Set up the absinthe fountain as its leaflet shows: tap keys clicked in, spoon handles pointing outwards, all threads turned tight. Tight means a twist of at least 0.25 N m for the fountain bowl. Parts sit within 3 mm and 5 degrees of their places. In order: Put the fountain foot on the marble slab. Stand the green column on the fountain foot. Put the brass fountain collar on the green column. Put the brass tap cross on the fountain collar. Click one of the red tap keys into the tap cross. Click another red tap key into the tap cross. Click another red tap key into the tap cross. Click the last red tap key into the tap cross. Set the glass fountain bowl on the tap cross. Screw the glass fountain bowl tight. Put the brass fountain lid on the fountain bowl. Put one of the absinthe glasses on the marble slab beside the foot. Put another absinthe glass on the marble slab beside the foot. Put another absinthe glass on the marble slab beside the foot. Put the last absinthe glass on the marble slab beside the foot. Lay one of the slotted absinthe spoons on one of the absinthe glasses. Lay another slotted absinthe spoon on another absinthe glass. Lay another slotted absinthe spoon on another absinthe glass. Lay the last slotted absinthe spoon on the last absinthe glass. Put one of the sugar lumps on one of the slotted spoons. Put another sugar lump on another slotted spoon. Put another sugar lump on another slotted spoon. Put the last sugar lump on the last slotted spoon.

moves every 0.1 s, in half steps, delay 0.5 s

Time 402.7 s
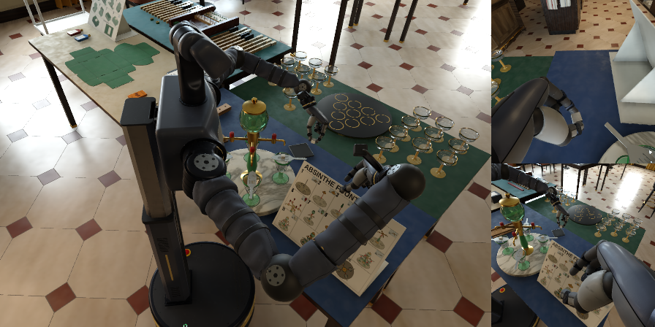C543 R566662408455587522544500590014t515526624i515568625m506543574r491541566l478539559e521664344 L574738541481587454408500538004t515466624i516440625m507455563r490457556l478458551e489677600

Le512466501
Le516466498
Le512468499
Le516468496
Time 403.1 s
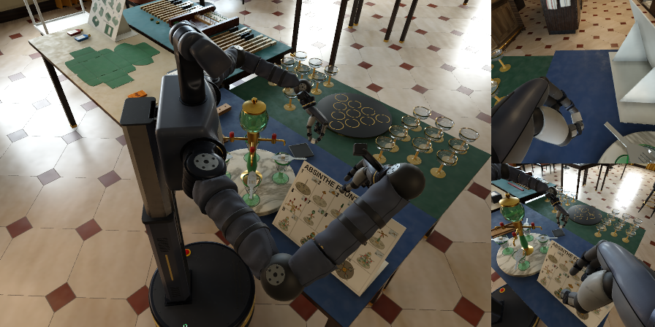C543 R566661408455587522544500590014t515526624i515568625m506543574r491541566l478539559e521664344 L574738541481586454408500538004t515466624i516440625m507455563r490457556l478458551e489676600

Le516464496
Re500504500 Le517464494
Re502506502 Le515466492
Le519464490
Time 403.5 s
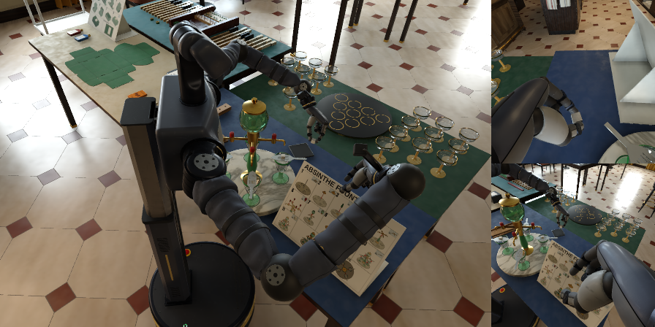C543 R566661408455587522544500590014t515526624i515568625m506543574r491541566l478539559e521664344 L574738541481586454408500538004t515466624i516440625m507455563r490457556l478458551e492670600

Le519470490
Le515468490
Le519470488
hold
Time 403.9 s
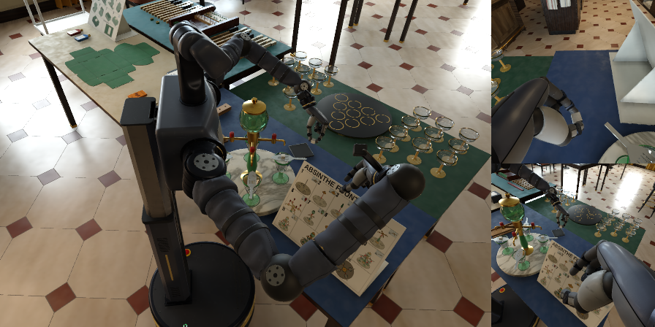C543 R566662408455587522544500590014t515526624i515568625m506543574r491541566l478539559e521665344 L574738541481586454408500538004t515466624i516440625m507455563r490457556l478458551e495662599

hold
hold
L498496496500502500500
L492482479500516500500
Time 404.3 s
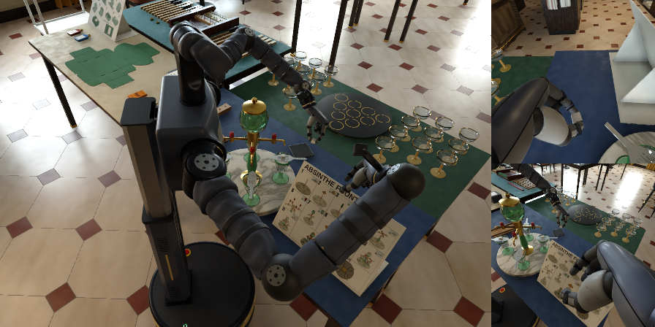C543 R566662408455587522544500590014t515526624i515568625m506543574r491541566l478539559e521665344 L574738541481586454408500538004t515466624i516440625m507455563r490457556l478458551e500653597

L485466455500530500500e510498495
L478446428500546500500e515504492
L472434410500558500500e525510487
L469428403500564500500e538520480
L467428403500564500500e549516471
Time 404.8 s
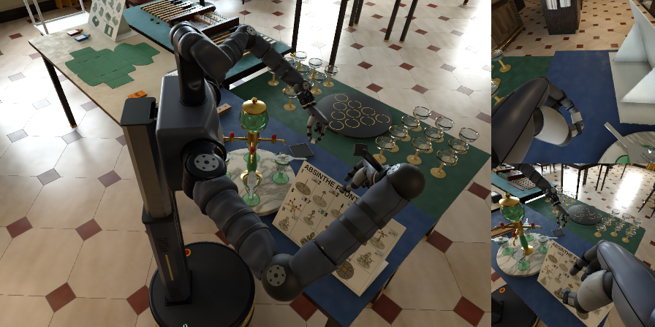C543 R566662408455587522544500590014t515526624i515568625m506543574r491541566l478539559e521665344 L574738541480587454408500538004t515466624i516440625m507455563r490457556l478458551e500653597

L464438405500564500500e560496457
L458452406500566500500e567488447
L450474409498566502500e566490441
L440494414498566502500
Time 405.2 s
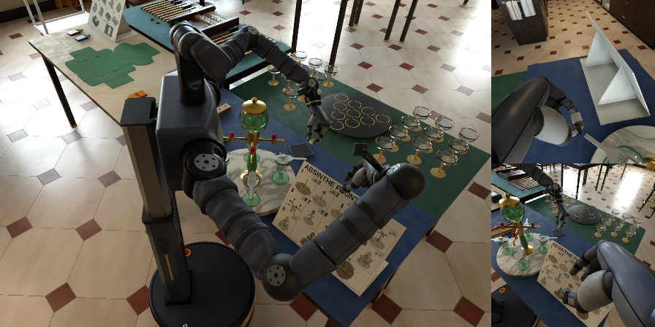C543 R566661408455587522544500590014t515526624i515568625m506543574r491541566l478539559e521665344 L569727528467587462425500566004t515466624i516440625m507455563r490457556l478458551e503653595

L435510419500566502500
L429522419500566500500t502490497
L427528419500566500500e559514415
L427528421500564502500e556512405
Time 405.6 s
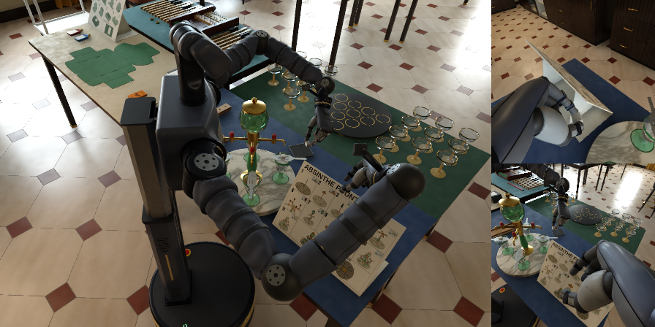C543 R566662408455587522544500590014t515526624i515568625m506543574r491541566l478539559e521665344 L560714508454587483464500593004t515466624i516440625m507455563r490457556l478458551e516653586

L427528421500564502500e553518394
L425530424498566500500e545524391
Re500498500 L426532433498566500500e535542392
L428534451500564500500e523546399
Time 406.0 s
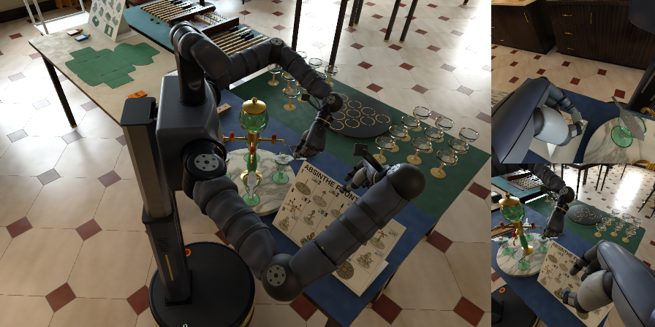C543 R566662408455587522544500590014t515526624i515568625m506543574r491541566l478539559e521665344 L546715490451587507514500599004t515466624i516440625m507455563r490457556l478458551e529655571

L436538485500564500500e513536418
L442544520500564500500e506522445
L448550560500564502500e501520476
L455554585502564502500e500516496
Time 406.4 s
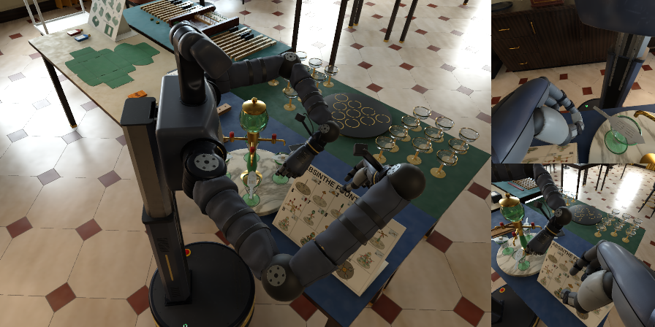C543 R566662408455587522544500590014t515526624i515568625m506543574r491541566l478539559e521665344 L530722474459587529559500581004t515466624i516440625m507455563r490457556l478458551e541659548

L460556595502560502500
L465554588500552502500
L477546567500534500500
L489538543502516500500
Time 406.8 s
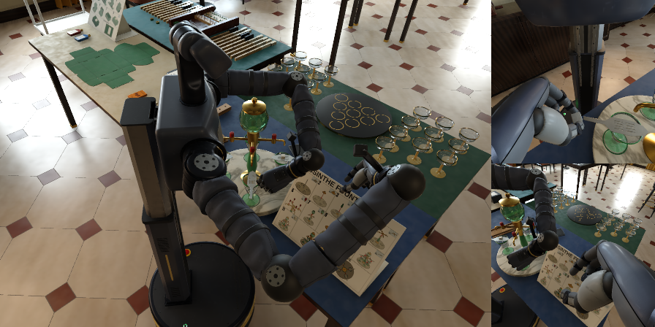C543 R566662408455587522544500590014t515526624i515568625m506543574r491541566l478539559e521665344 L517730471478586545590500543004t515466624i516440625m507455563r490457556l478458551e544667531

L496522521e495518513
L501506506e497512508
hold
hold
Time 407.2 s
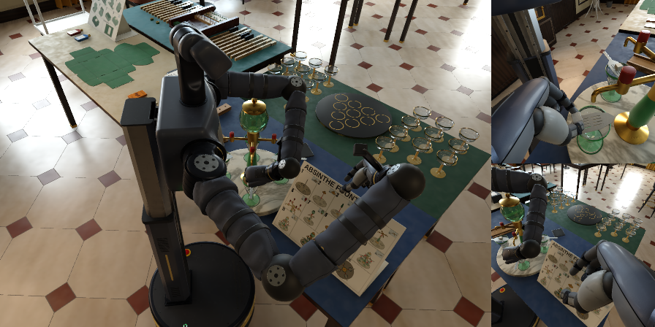C543 R566662408455587522544500590014t515526624i515568625m506543574r491541566l478539559e521665344 L509742490499586551600501500004t515466624i516440625m507455563r490457556l478458551e544671532

hold
L500508502498498500500
L500516502t501492498i501507498
L498516504t500497499i500502499
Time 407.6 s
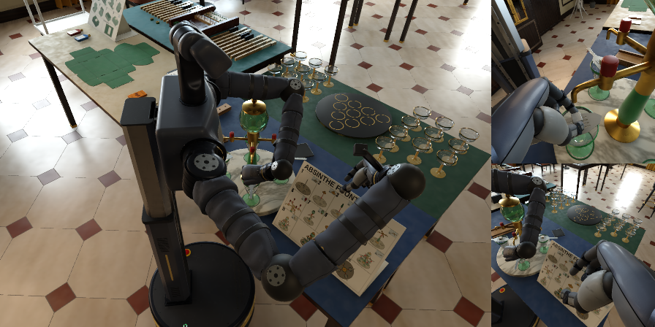C543 R566662408455587522544500590014t515526624i515568625m506543574r491541566l478539559e521665344 L508747496503586552600501493004t515466624i516440625m507455563r490457556l478458551e543674535

L500500504500500500500t500501500i500499500
Lt500502500i500498500
Lt500503500i500497500
Lt500504500i500496500
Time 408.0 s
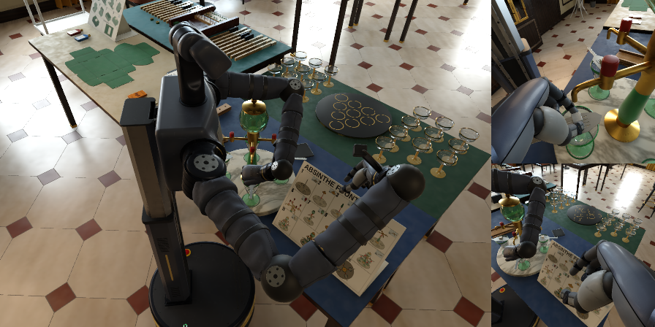C543 R566662408455587522544500590014t515526624i515568625m506543574r491541566l478539559e521665344 L508748495503586551600501493004t515466624i516440625m507455563r490457556l478458551e543674535

Lt500505500m500502503r500500503l501502504
L500500504500500500500i500497500m500501504r500501503l500501503
Lm500501509r500502507l501502506e503486492
Lm499500508r500501504l500501504e506470483
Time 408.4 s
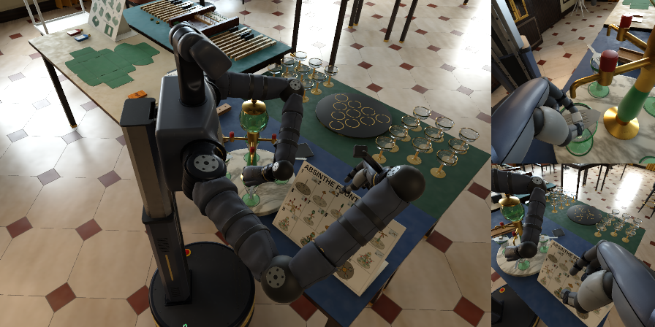C543 R566662407455587522544500590014t515526624i515568625m506543574r491541566l478539559e521665344 L509748495504586552600500494007t515468624i515438625m507455563r490457556l478458551e543675535

Ll500500502e506466481
Lr500500502l500500502
Lm500500502
Lr500500502
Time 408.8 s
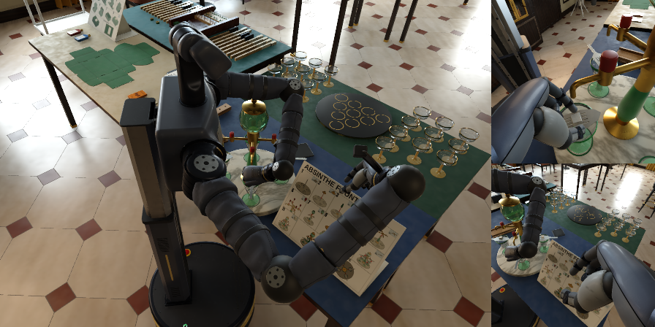C543 R566662408455587522544500590014t515526624i515568625m506543574r491541566l478539559e521665344 L509748495504585552600499494013t515473624i515433625m507456566r490458559l478460554e543674535

Lr500500502l501500501
L500500502l501500501 B500500500
Le501488494
Lr500501501e504468477
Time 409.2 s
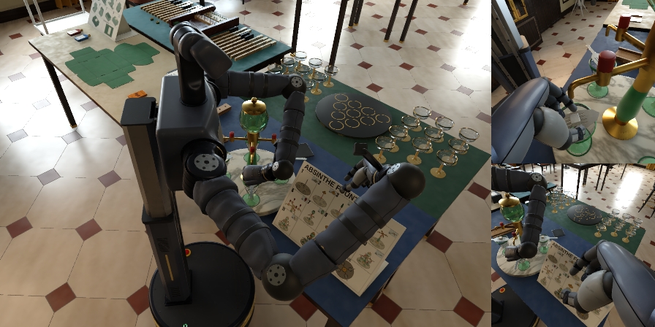C543 R566661408455587522544500590014t515526624i515568625m506543574r491541566l478539559e521665344 L509748496504585552600500493014t515473624i516433625m506457573r490459562l478460557e544669532

Le506452463
Le504456465
hold
hold
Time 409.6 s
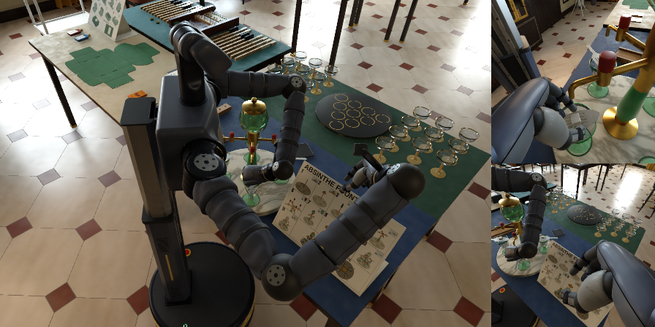C543 R566661408455587522544500590014t515526624i515568625m506543574r491541566l478539559e521665344 L509748496503586552600500494013t515473624i516433625m506457574r490459565l479461559e544668532

hold
hold
hold
Re502508502 L498504498498506500500e502516504
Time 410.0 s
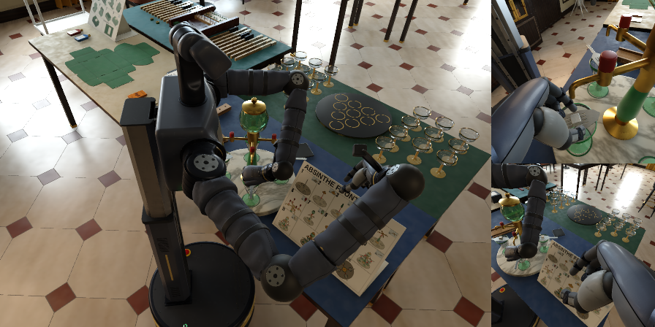C543 R566662408455587522544500590014t515526624i515568625m506543574r491541566l478539559e521665344 L509748496504585552600500493013t515473624i516433625m506457574r490460566l479461559e544661526

L496508498494510501500t500497500i500503500e499524510
L496508500496508500500t500496500i500504500e499524510
Le499516508
Re500502500 L498504500t500496500i500504500
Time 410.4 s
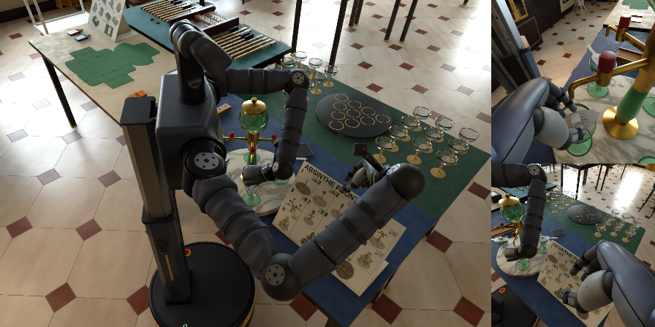C543 R566661408455587522544500590014t515526624i515568625m506543574r491541566l478539559e521664344 L509748496504586552600500493014t515473624i516433625m506457574r490460566l479461559e544661526

Li500504500
Lt500497500i500504500
Lt500497500i500505500
Lt500499499i500502499
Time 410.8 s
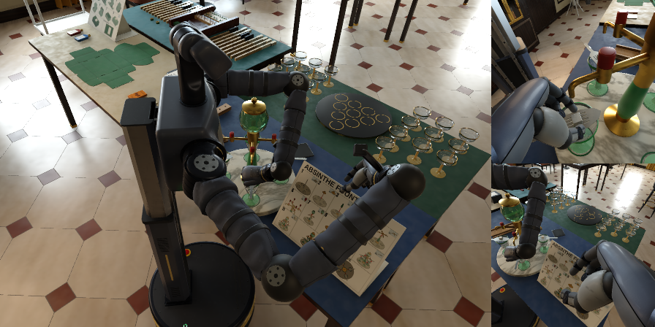C543 R566661408455587522544500590014t515526624i515568625m506543574r491541566l478539559e521665344 L509749495506587549599500489010t515471624i516435625m506457574r490460566l479461559e544664528

Lt501494498i501506498m500500498r500499498l500500499
Lt501490497i502510497m500500497r500500497l500500497
L500498500t501489497i502510497
L500492500m500500497r500500497
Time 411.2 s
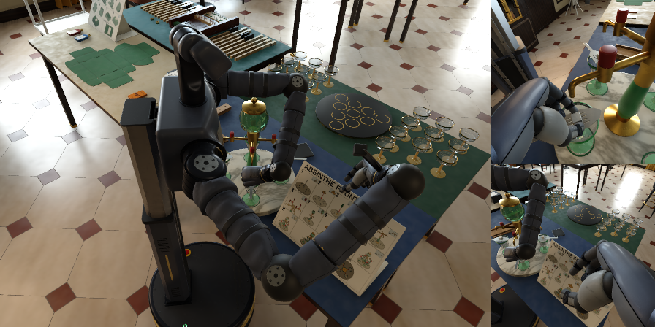C543 R566661408455587522544500590014t515526624i515568625m506543574r491541566l478539559e521665344 L509750495506587550599500488005t515468624i516439626m506457574r490460566l479461559e544666528

L500486500t501489497i501510496m500500497r500500497l501499498e499502510
Lm500500497l501499498
Li501510497m500500497r500500497l500499498
L500500502
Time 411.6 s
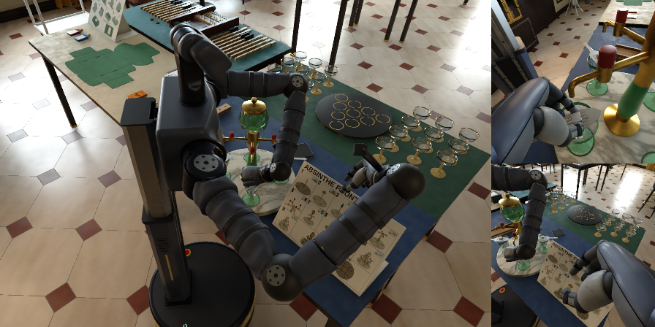C543 R566661408455587522544500590014t515526624i515568625m506543574r491541566l478539559e521665344 L509750496506587549599500488004t515467624i516440625m506456573r490460564l479461558e544666528

Lm500500497r500500497l500500498
L500498500500498500500
L500496500500486500500m500500497r499499498l500499498e497514526
L500496502500476500500e493526547
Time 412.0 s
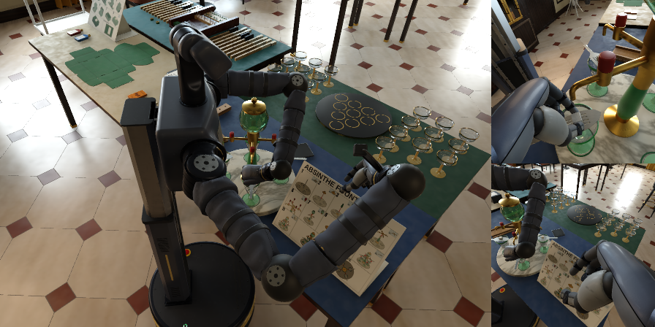C543 R566662408455587522544500590014t515526624i515568625m506543574r491541566l478539559e521665344 L509748495506587549599500488003t515467624i516441625m506456569r491460561l479460555e544666530

L498498504500482502500
Lm500499498r500499499l500499499
hold
L500500498
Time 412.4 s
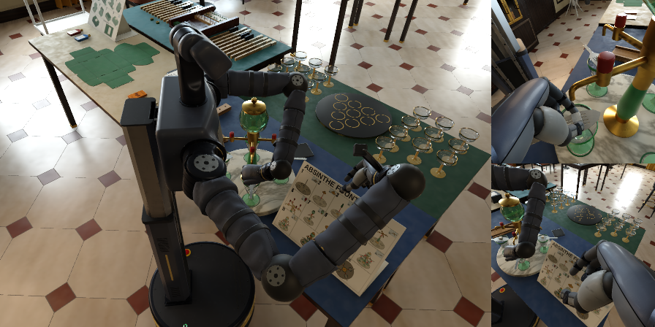C543 R566662408455587522544500590014t515526624i515568625m506543574r491541566l478539559e521665344 L509748495506587550599500489003t515466624i516440625m506456566r491460558l479460553e544666530

Lr500498499
hold
Le503482492
Le506462479
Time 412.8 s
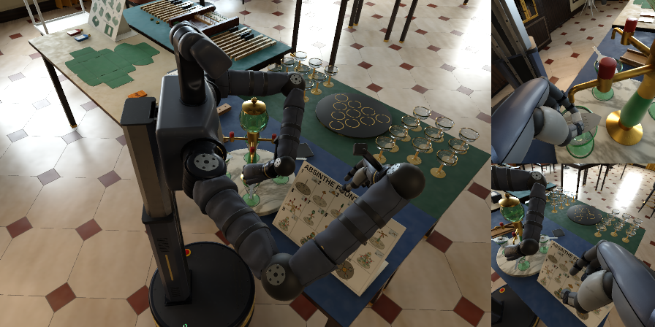C543 R566661408455587522544500590014t515526624i515568625m506543574r491541566l478539559e521665344 L508747496499587550600501501003t515466624i516440625m506456564r490459557l478458552e543669536

Re500502500 Le506444465
Le504440459
Le501442454
Le499462468
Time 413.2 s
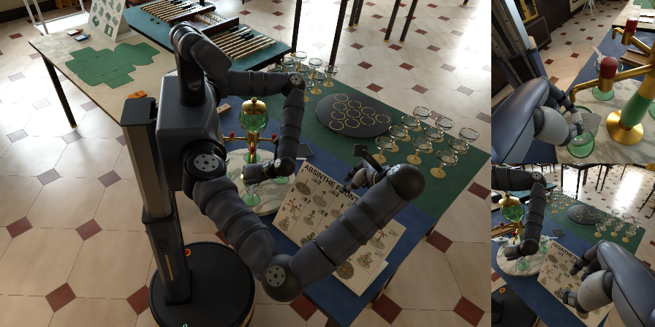C543 R566662408455587522544500590014t515526624i515568625m506543574r491541566l478539559e521665344 L508747496499587550600501500004t515466624i516440625m506455563r490457556l478458551e543669536

L500500502
hold
hold
hold
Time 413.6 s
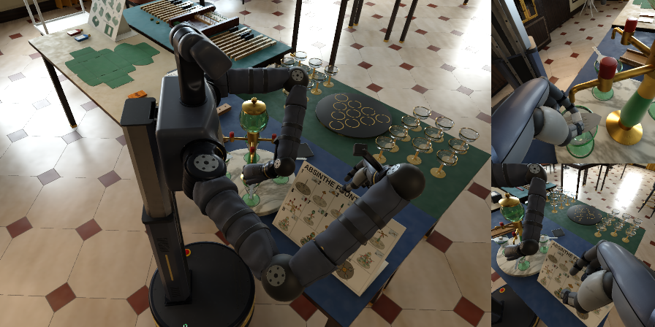C543 R566662408455587522544500590014t515526624i515568625m506543574r491541566l478539559e522666344 L508747496499587550600500500004t515466624i516440625m506455563r490457556l478458551e544659529

L500508500498500500500
L500514498t501492498i501508497e502522514
L500514500498500500500t500497499i500503499e502526518
Lt500501500i500499500e501518512
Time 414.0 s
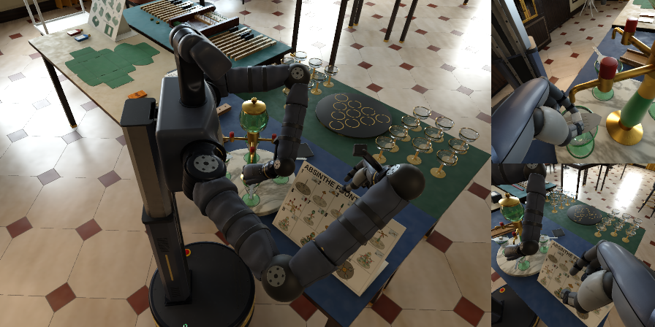C543 R566661408455587522544500590014t515526624i515568625m506543574r491541566l478539559e522666344 L508747496499587550600501500004t515466624i516440625m506455563r490457556l478458551e544654525

L500502500t500502500i500498500
Lt500503500i500497500
Lt500504500i500496500
L500496498t500504500i499495500m500501505r500502504l501502503
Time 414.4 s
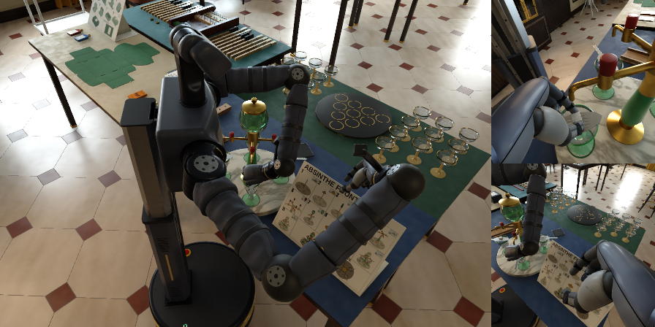C543 R566662408455587522544500590014t515526624i515568625m506543574r491541566l478539559e522666344 L508749496499587549600501500004t515466624i516440625m506455563r490457556l478458551e544657526

L501480490t500503500m500501504l501503504e499502510
Re502502502 L500464482t500502500m500501508r500502507l500501504e500502514
L500456480m500500505l500501502e500502514
L500458480r500500504l500500502e499508512
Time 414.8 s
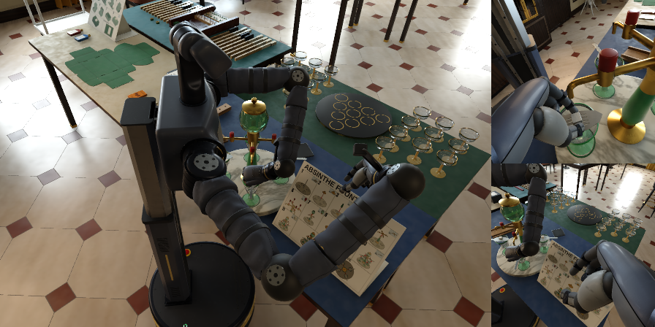C543 R566662408455587522544500590014t515526624i515568625m506543574r491541566l478539559e521665344 L508750496499587549600501500007t515469624i516438625m506455563r490457556l478458551e544659528

L499476488m500500502r500500502
L500490496m500500502r500500502l500500502
Lm500500502r500500502
Lm500500502l500500502
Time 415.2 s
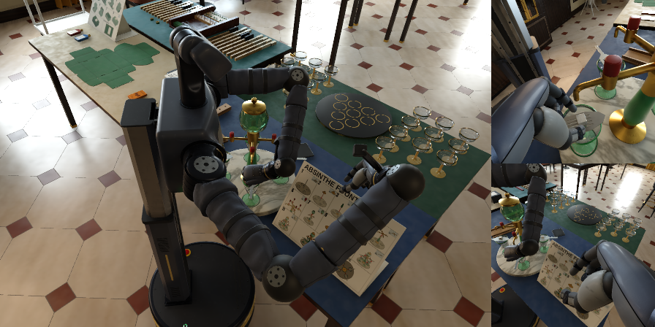C543 R566662408455587522544500590014t515526624i515568625m506543574r491541566l478539559e522666344 L508746494499587549600501500013t515473624i515433625m506457568r490459560l479460555e544659529

hold
R500494500e498490498 L500494500e500494502
R500482500e498478498 L500482500e500482502
R500468500e500468500 L500468500l501501501e500470502
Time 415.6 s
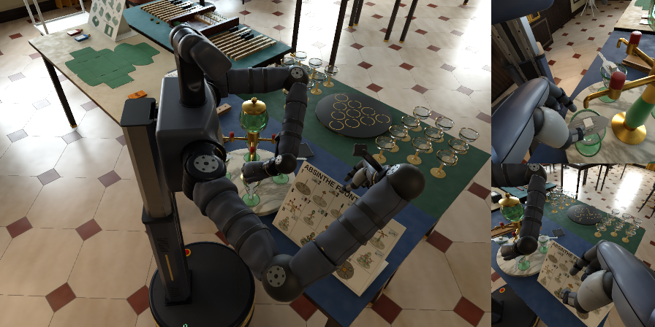C543 R566662408455587522544500590014t515526624i515568625m506543574r491541566l478539559e522666344 L508740491499587549600501500014t515473624i515433625m507457572r490460564l478460557e544660531

R498456500e502462502 L498458500e500458502
R498448502e504454504 L498448500e500452504
R498450502e502452502 L500450500e500452504
R500456500e500454500 L500456500e500454502
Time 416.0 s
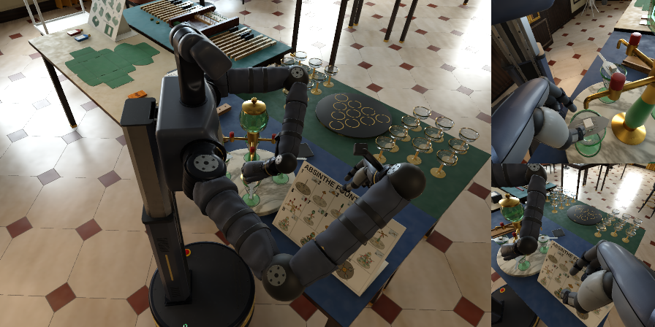C543 R566660408455587522544500590014t515526624i515568625m506543574r491541566l478539559e522665344 L508739491499587549600501500014t515473624i515433625m507457573r490459566l478460559e544660531

R500456500e500456500 L500456500e500454500
R500460500e500460500 L500460500e500458500
R500464500e500464500 L500464500e500464502
R500466500e500464500 L500466500e500466502
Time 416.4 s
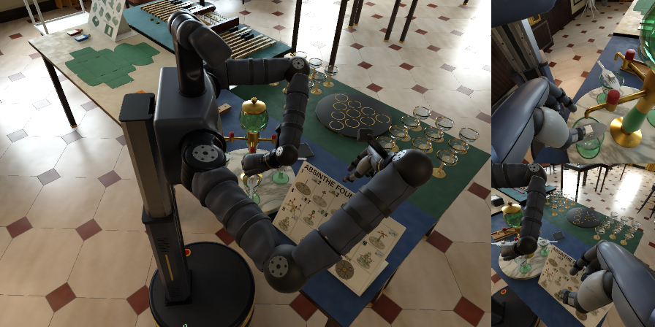C543 R566649408455587522544500590014t515526624i515568625m506543574r491541566l478539559e522654345 L508727491499587549600501500014t515473624i515433625m507457574r490459566l479461560e544649531

R500462500e500464500 L500464500e500464502
R498464500e500466500 L500464500e500464502
R498468500e498466500 L500468500e500466500
R500462500e500460500 L498462500e500460502
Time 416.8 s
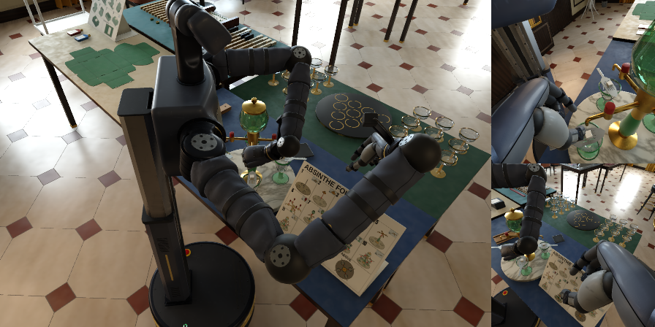C543 R566642408455587522544500590014t515526624i515568625m506543574r491541566l478539559e522647345 L508720491499587549600501500014t515473624i515433625m507457574r490459566l479461560e544642531

R500460500e500460500 L498462500e500460502
R498464502e500464500 L500464500e500462502
R498470502e498466498 L500470502e502466500
R500478500e496470496 L500478502e502474498
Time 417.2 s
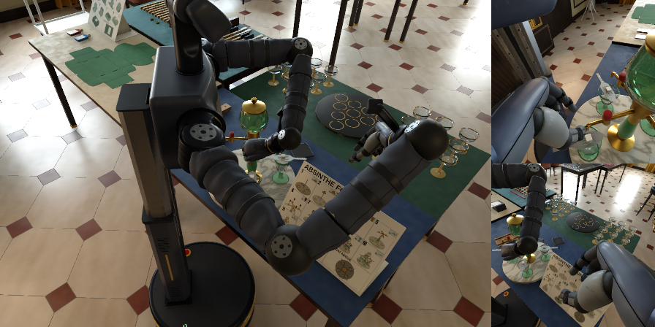C543 R566634408455587522544500590014t515526624i515568625m506543574r491541566l478539559e522640345 L509712491499587549600501500014t515473624i515433625m507457574r490459566l479461560e544634531

hold
hold
hold
hold
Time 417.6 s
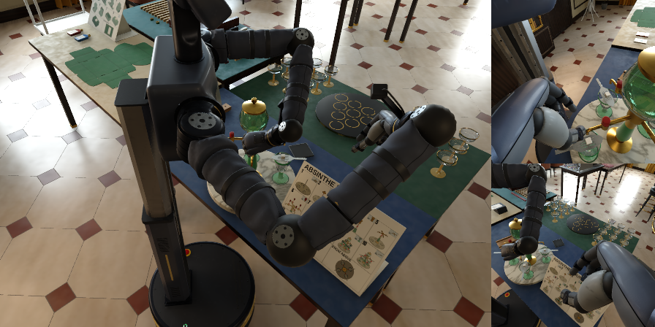C543 R566626408455587522544500590014t515526624i515568625m506543574r491541566l478539559e522632344 L508704491499587549600501500014t515473624i515433625m507457574r490459566l479461560e544626531

L500498500
hold
hold
hold
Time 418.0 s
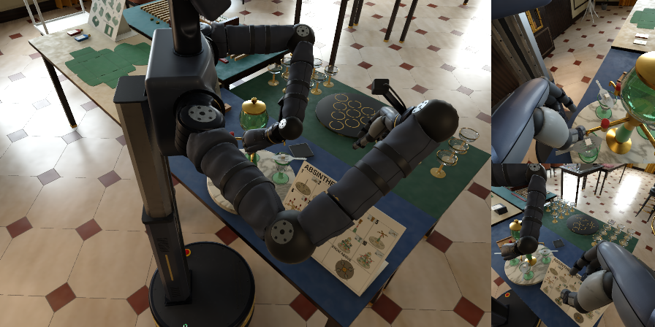C543 R566624408455587522544500590014t515526624i515568625m506543574r491541566l478539559e521628344 L508703491499587549600501500014t515473624i515433625m507457574r490459566l479461560e544623531

hold
hold
hold
hold
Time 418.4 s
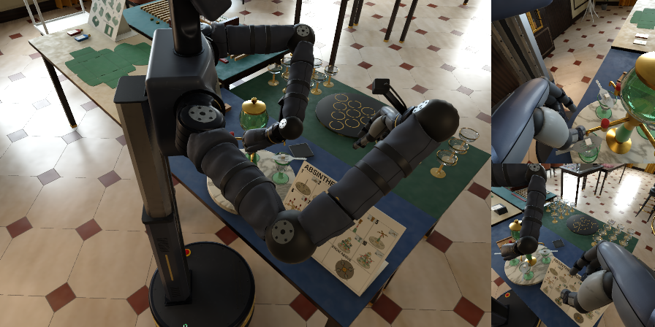C543 R566624408455587522544500590014t515526624i515568625m506543574r491541566l478539559e521628344 L508702491499587549600501500014t515473624i515433625m507457574r490459566l479461560e544623531

hold
hold
hold
hold
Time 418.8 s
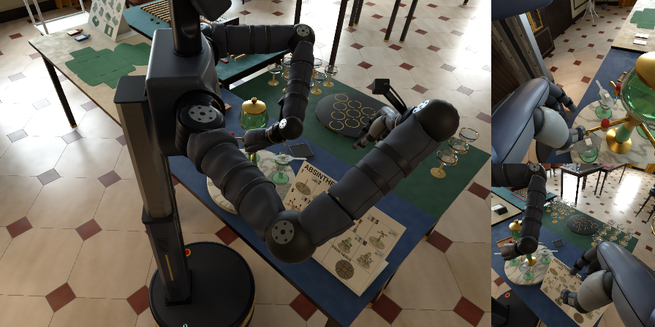C543 R566624408455587522544500590014t515526624i515568625m506543574r491541566l478539559e521628344 L508702491499587549600501500014t515473624i515433625m507457574r490459566l479461560e544623531

done
